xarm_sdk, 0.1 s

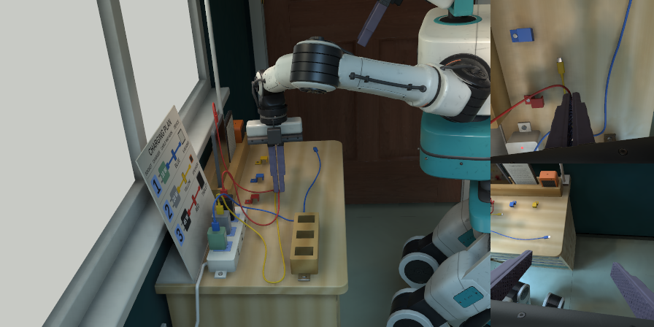R 327 -250 278, 46 23 -85, 19 -97 -16, 128. L 452 210 39, -3 11 -99, -95 -30 0, 3. Camera 34 1361 709, 36 -82 -44, -93 -35 -10
right.set_servo_cartesian([326.7, -250.1, 278.1, -169.1, -29.6, 5.4])
right.set_gripper_position(850)
left.set_servo_cartesian([451.9, 209.7, 38.7, -179.9, 6.4, -72.3])
left.set_gripper_position(17)

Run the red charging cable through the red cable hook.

right.set_servo_cartesian([326.6, -249.9, 277.5, -169.1, -29.5, 5.4])
left.set_servo_cartesian([470.3, 240.9, 34.2, -180.0, 12.5, -76.1])
left.set_gripper_position(1)
